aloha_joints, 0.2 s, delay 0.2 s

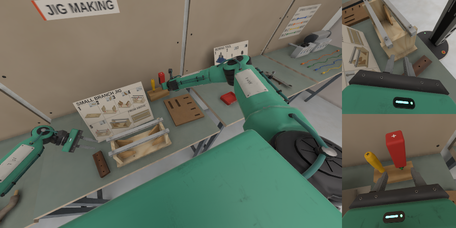R joints 83 37 -120 70 18 -24 -83, 841 -319 163, 81 4 -58, 4 -100 -1, 66. L joints 43 49 -56 84 -68 80 -112, 545 236 151, -28 -71 -64, -80 54 -26, 26. Torso joints 762. Base. Camera 125 -32 765, 55 -27 -79, -43 -90 0
[0.751, 0.849, -0.986, 1.460, -1.187, 1.392, -1.950, 0.23, 1.451, 0.644, -2.098, 1.221, 0.319, -0.421, -1.452, 0.60, 0.762, 0.000, 0.000, 0.000]

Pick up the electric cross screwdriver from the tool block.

[0.687, 0.852, -0.943, 1.373, -1.124, 1.326, -1.992, 0.23, 1.429, 0.643, -2.075, 1.191, 0.271, -0.375, -1.446, 0.60, 0.762, 0.000, 0.000, 0.000]
